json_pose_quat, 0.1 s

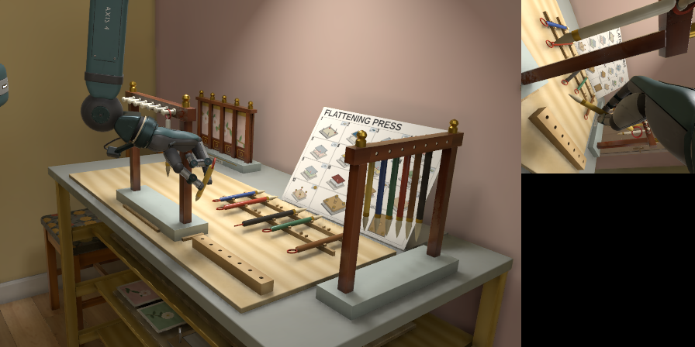R 540 23 168, 51 -32 -80, 80 52 30, 0, tips 15 37 124, 16 58 125, 7 45 62. Base. Camera 482 -934 462, 17 95 -28, 98 -17 5
{"arm": {"position": [0.540, 0.023, 0.168], "rotation": [0.316, 0.492, 0.811, -0.005], "gripper": 0.000, "thumb": [0.015, 0.037, 0.124], "index": [0.016, 0.058, 0.125], "middle": [0.007, 0.045, 0.062]}, "base": [0.000, 0.000, 0.000]}

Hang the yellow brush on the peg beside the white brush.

{"arm": {"thumb": [0.016, 0.049, 0.120], "index": [0.018, 0.046, 0.121]}, "base": [-0.040, 0.000, -0.001]}
